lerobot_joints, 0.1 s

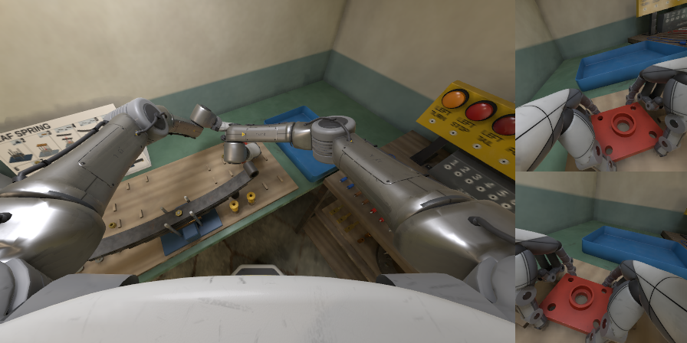R joints 72 10 -87 63 -147 80 -33, 689 52 31, 36 24 -90, 55 -84 -1, 58, tips 10 -1 134, 16 101 135, 7 47 78, -11 43 69. L joints 77 24 -142 40 34 42 97, 753 101 37, -25 -22 -94, -65 76 0, 58, tips 10 0 134, 16 -101 136, 7 -47 78, -11 -44 70. Torso joints 803. Base. Head 0 55. Camera 130 1 691, 57 0 -82, 0 -100 0
{"right_j1.pos": 71.6, "right_j2.pos": 10.3, "right_j3.pos": -86.5, "right_j4.pos": 63.2, "right_j5.pos": -146.9, "right_j6.pos": 79.7, "right_j7.pos": -33.5, "right_grip.pos": 56, "right_thumb_x.pos": 10.2, "right_thumb_y.pos": -0.9, "right_thumb_z.pos": 133.7, "right_index_x.pos": 16.2, "right_index_y.pos": 100.8, "right_index_z.pos": 135.4, "right_middle_x.pos": 7.1, "right_middle_y.pos": 46.7, "right_middle_z.pos": 77.6, "right_ring_x.pos": -10.6, "right_ring_y.pos": 43.4, "right_ring_z.pos": 69.1, "left_j1.pos": 77.2, "left_j2.pos": 24.0, "left_j3.pos": -141.8, "left_j4.pos": 40.1, "left_j5.pos": 33.8, "left_j6.pos": 42.5, "left_j7.pos": 96.6, "left_grip.pos": 56, "left_thumb_x.pos": 10.2, "left_thumb_y.pos": 0.3, "left_thumb_z.pos": 134.3, "left_index_x.pos": 16.5, "left_index_y.pos": -101.5, "left_index_z.pos": 135.7, "left_middle_x.pos": 6.5, "left_middle_y.pos": -47.1, "left_middle_z.pos": 78.0, "left_ring_x.pos": -10.8, "left_ring_y.pos": -43.6, "left_ring_z.pos": 69.8, "t1.pos": 803.2, "forward.pos": 0.0, "left.pos": 0.0, "turn_left.pos": 0.0, "pan.pos": -0.1, "tilt.pos": 54.9}

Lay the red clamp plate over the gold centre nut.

{"right_j1.pos": 71.6, "right_j2.pos": 10.1, "right_j3.pos": -86.7, "right_j4.pos": 62.9, "right_j5.pos": -147.1, "right_j6.pos": 79.7, "right_j7.pos": -33.4, "right_grip.pos": 41, "right_thumb_x.pos": 13.2, "right_thumb_y.pos": 48.1, "right_thumb_z.pos": 127.7, "right_index_x.pos": 19.2, "right_index_y.pos": 54.8, "right_index_z.pos": 129.4, "right_middle_x.pos": 7.1, "right_middle_y.pos": 46.7, "right_middle_z.pos": 74.6, "right_ring_x.pos": -10.6, "right_ring_y.pos": 43.4, "right_ring_z.pos": 66.1, "left_j1.pos": 77.1, "left_j2.pos": 23.9, "left_j3.pos": -141.8, "left_j4.pos": 39.9, "left_j5.pos": 33.8, "left_j6.pos": 42.6, "left_j7.pos": 96.7, "left_grip.pos": 41, "left_thumb_x.pos": 13.1, "left_thumb_y.pos": -45.7, "left_thumb_z.pos": 129.9, "left_index_x.pos": 19.4, "left_index_y.pos": -56.4, "left_index_z.pos": 131.3, "left_middle_x.pos": 6.5, "left_middle_y.pos": -47.1, "left_middle_z.pos": 75.0, "left_ring_x.pos": -10.8, "left_ring_y.pos": -43.6, "left_ring_z.pos": 66.8, "t1.pos": 803.0, "forward.pos": 0.0, "left.pos": 0.0, "turn_left.pos": 0.0, "pan.pos": -0.1, "tilt.pos": 54.9}
